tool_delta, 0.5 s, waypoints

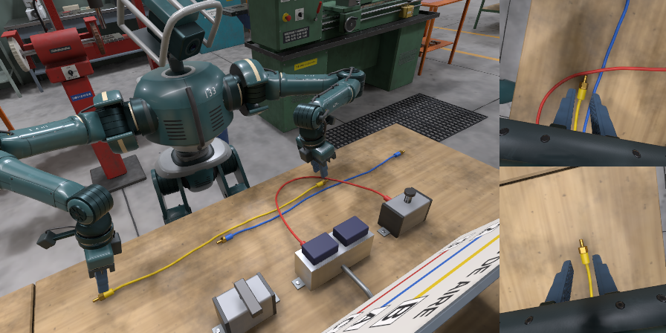R -385 572 389, -22 96 -14, -52 1 85, 30. L 160 571 723, 22 97 14, 52 0 -85, 23. Base. Camera 632, -6 59 80, 100 9 0

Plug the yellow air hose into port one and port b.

R488501541500499500500 L490502538500500500500
